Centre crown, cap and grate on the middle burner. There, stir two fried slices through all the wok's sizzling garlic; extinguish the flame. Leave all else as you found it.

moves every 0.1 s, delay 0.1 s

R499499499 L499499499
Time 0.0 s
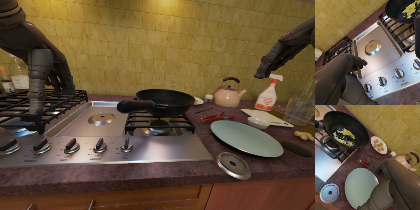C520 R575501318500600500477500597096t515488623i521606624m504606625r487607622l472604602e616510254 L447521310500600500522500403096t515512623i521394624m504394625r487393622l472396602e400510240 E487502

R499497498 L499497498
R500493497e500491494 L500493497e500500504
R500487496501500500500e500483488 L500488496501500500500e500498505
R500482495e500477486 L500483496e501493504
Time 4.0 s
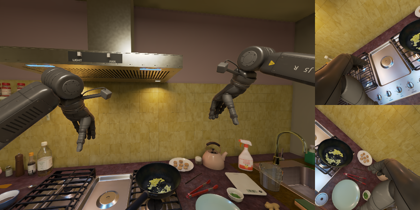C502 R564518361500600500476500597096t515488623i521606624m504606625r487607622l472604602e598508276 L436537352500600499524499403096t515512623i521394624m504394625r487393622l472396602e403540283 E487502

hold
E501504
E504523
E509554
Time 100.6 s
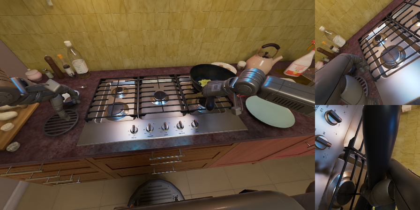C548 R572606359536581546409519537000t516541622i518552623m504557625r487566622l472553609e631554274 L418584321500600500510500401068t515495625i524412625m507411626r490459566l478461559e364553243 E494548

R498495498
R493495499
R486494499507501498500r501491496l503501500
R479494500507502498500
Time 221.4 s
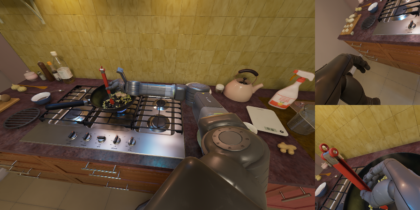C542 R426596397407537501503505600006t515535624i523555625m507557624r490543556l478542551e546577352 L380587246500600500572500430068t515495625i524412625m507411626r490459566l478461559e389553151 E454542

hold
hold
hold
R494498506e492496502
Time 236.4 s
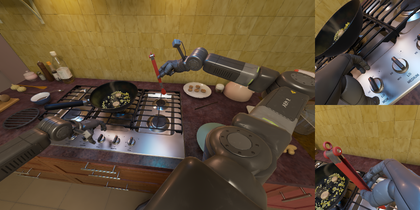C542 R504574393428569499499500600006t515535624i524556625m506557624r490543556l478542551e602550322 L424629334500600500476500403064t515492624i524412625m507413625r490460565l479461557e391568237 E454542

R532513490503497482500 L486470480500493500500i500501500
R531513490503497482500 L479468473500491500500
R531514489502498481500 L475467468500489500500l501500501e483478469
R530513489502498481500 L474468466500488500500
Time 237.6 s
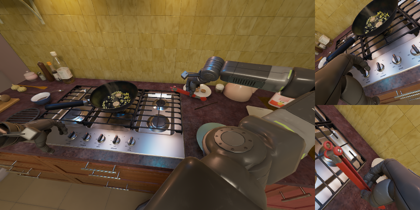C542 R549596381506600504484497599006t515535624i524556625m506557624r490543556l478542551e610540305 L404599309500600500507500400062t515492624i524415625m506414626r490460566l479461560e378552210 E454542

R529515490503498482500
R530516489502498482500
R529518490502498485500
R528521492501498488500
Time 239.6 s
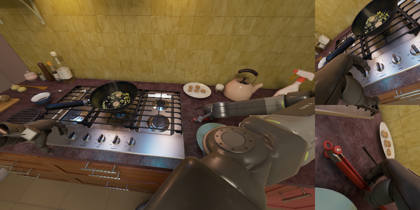C542 R587638374542590510478499598006t515535624i524556625m505557624r490543556l478542551e612542300 L404600309500600500507500400062t515492624i524415625m506414626r490460566l479461560e378552210 E454542

hold
hold
R498500500 L499500501
hold
hold
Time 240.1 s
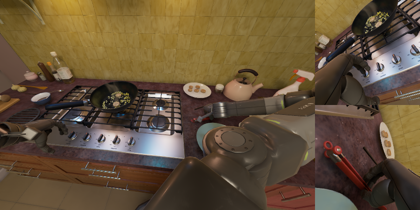C542 R587638374542590510478499598006t515535624i524556625m505557624r490543556l478542551e612543301 L404600309499600500507500400062t515492624i524415625m506414626r490460566l479461560e378552211 E454542

L498500500
hold
hold
Rt501508498i499496499m500497499
Rt501500500i500499500m500499500
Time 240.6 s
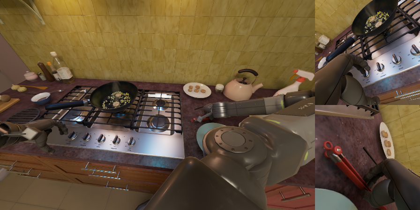C542 R587638374542590510478499598006t515535624i524556625m505557624r490543556l478542551e612543301 L404600309500600500507500400062t515492624i524415625m506414626r490460566l479461560e378552211 E454542

Rt500499500i500501500m500501500
Rt500499500i500502500m500502500
Rt500501499i500502500m500503500
Rt500501499i500502500m500502500
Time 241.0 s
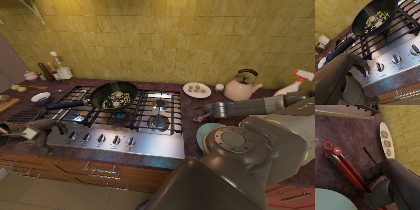C542 R586638374542590510478499598014t515529625i524559626m505559625r490543556l478542551e612543301 L404600309500600500507500400062t515492624i524415625m506414626r490460566l479461560e378552211 E454542

Rt500496499i500510499m500508500r500498503l500499503
Rt500491499i500516499m500515500r500499503
Rt501485499i500521498m501522499r500498506l501498506
Rt501485498i499518498m501520498r500500504
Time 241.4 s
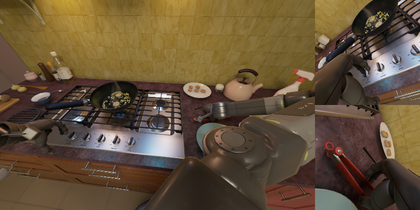C542 R586638374542590510478499598039t514519624i524573625m505573625r490542559l478541553e612543301 L404600309500600500507500400062t515492624i524415625m506414626r490460566l479461560e378552211 E454542

Rt501491499i500507500m501510499r500500502l500500503
R499499499t500499500i500499501m500499501r500500502l500500502
R499498499t499503501m500494501r500500502
R499497499
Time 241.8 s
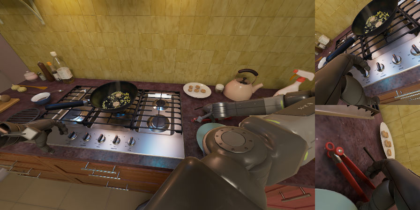C542 R586638374542590510478499598061t515509623i524584625m506586624r490541563l478540557e612543301 L404600309499600500507500400062t515492624i524415625m506414626r490460566l479461560e378552211 E454542

R499493499r500500502l501500501
R499488500t500501500
R499483500r500499501
R499478499r500499501l500500501
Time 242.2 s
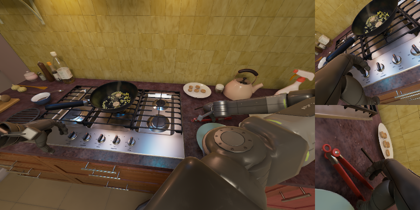C542 R586635374542590510478500598055t515512624i524582625m506581625r490541565l479539559e612541300 L404600309500600500507500400062t515492624i524415625m506414626r490460566l479461560e378552211 E454542

R497474498
R494470496
R490467494
R486463491e499486486
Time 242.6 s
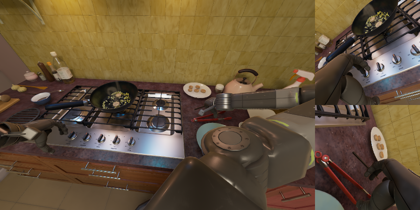C542 R585623373542590510478499598054t515512624i524582625m506581625r490540566l479539560e613536295 L404600309499600500507500400062t515492624i524415625m506414626r490460566l479461560e378552211 E454542

R483463490e499487486
R483464490e499486487
R485469491e498489491
R488476493
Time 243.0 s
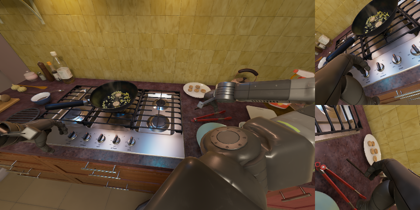C542 R578608369542590510478499598054t515512624i524582625m506581625r490540566l479539560e612529290 L404599309499600500507500400062t515492624i524415625m506414626r490460566l479461560e378552211 E454542

R492485496
R496493498
hold
hold
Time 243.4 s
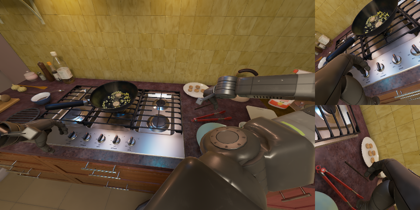C542 R576603367542590510478500598054t515512624i524582625m506581625r490540566l479539560e612527288 L404599309500600500507500400062t515492624i524415625m506414626r490460566l479461560e378552211 E454542

R499499500
hold
hold
hold
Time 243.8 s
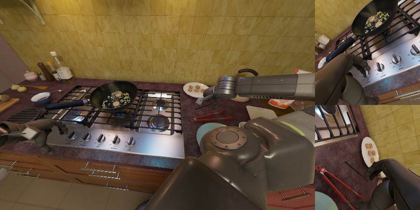C542 R576603367542590510478500598054t515512624i524582625m506581625r490540566l479539560e612527287 L404599309500600500507500400062t515492624i524415625m506414626r490460566l479461560e378552211 E454542

hold
hold
hold
hold
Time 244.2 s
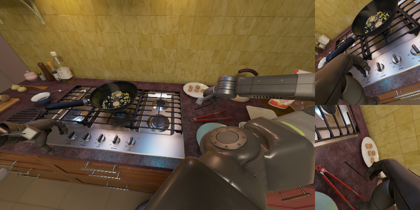C542 R576603368542590510478500598054t515512624i524582625m506581625r490540566l479539560e612527288 L404599309500600500507500400062t515492624i524415625m506414626r490460566l479461560e378552211 E454542

done
